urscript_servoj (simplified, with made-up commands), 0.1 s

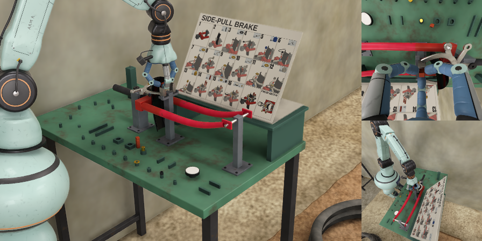R joints 38 11 108 8 53 -91, 337 -265 200, 1 1 -100, 67 74 1, 14, tips 0 -15 132, 13 7 132, -13 7 132. Torso joints 245. Base. Camera -977 -1106 826, 78 46 -43, 50 -87 -3
servoj([0.6693, 0.1996, 1.8919, 0.1358, 0.9267, -1.5800])
rq_move(229)
set_thumb([0.000, -0.015, 0.132])
set_index([0.013, 0.007, 0.132])
set_middle([-0.013, 0.007, 0.132])
set_torso([0.245])
set_base([0.000, 0.000, 0.0000])

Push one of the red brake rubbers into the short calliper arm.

rq_move(222)
set_thumb([0.000, -0.017, 0.132])
set_index([0.015, 0.009, 0.132])
set_middle([-0.015, 0.008, 0.132])
